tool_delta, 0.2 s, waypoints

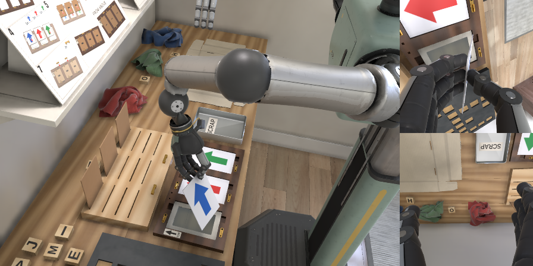R 67 555 1196, 0 100 0, -15 0 -99, 126, tips 0 -75 145, 23 74 147, 0 74 147, -23 74 147. L 55 789 674, 33 92 -22, 78 -40 -49, 0, tips 0 8 144, 23 -7 146, 0 -7 146, -23 -7 146. Base. Camera 963, 5 68 73, 100 -8 0

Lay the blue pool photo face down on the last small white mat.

R500500500 L501497512501499500500t500487493i500506497m500509496r500507497 B500500500
